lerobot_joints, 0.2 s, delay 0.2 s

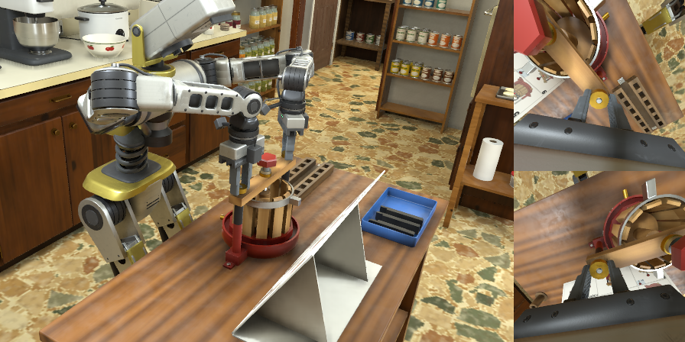R joints 124 38 -116 112 -67 78 73, 395 -143 212, 0 0 -100, 14 99 0, 31. L joints 101 35 -88 107 -79 95 -69, 402 106 213, 0 0 -100, -61 79 0, 31. Torso joints 390. Base. Camera 891 -1067 764, -40 81 -44, 88 47 7
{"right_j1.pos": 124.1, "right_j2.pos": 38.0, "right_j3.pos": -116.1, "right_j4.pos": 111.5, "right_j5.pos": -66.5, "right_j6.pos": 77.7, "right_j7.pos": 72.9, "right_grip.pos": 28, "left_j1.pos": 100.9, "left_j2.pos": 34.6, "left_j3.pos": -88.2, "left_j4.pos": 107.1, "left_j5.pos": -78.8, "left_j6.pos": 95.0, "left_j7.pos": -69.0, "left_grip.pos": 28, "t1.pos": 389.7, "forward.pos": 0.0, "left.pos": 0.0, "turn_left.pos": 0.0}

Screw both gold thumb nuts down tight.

{"right_j1.pos": 129.9, "right_j2.pos": 35.2, "right_j3.pos": -123.4, "right_j4.pos": 111.4, "right_j5.pos": -62.2, "right_j6.pos": 72.9, "right_j7.pos": 126.2, "right_grip.pos": 19, "left_j1.pos": 98.5, "left_j2.pos": 34.5, "left_j3.pos": -85.4, "left_j4.pos": 106.6, "left_j5.pos": -80.4, "left_j6.pos": 97.1, "left_j7.pos": -125.2, "left_grip.pos": 0, "t1.pos": 389.6, "forward.pos": 0.1, "left.pos": 0.0, "turn_left.pos": 0.0}
